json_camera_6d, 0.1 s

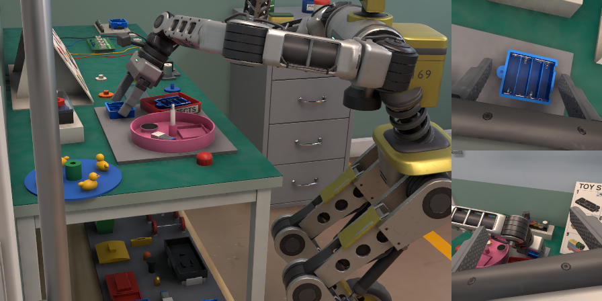R -53 -403 1538, -74 30 -61, -67 -49 56, 110. L -244 -109 1504, -56 82 14, -32 -37 87, 90. Base. Camera 514, 3 -92 -38
{"right": {"position": [-0.053, -0.403, 1.538], "rotation": [0.128, -0.819, -0.560, -0.665, -0.489, 0.564], "gripper": 0.110}, "left": {"position": [-0.244, -0.109, 1.504], "rotation": [-0.764, -0.444, -0.468, -0.318, -0.372, 0.872], "gripper": 0.090}, "base": [0.000, 0.000, 0.000]}

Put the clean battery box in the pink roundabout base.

{"right": {"position": [-0.053, -0.403, 1.538], "rotation": [0.128, -0.819, -0.560, -0.666, -0.489, 0.564], "gripper": 0.110}, "left": {"position": [-0.244, -0.109, 1.504], "rotation": [-0.764, -0.444, -0.468, -0.318, -0.372, 0.872], "gripper": 0.071}, "base": [0.000, 0.000, 0.000]}
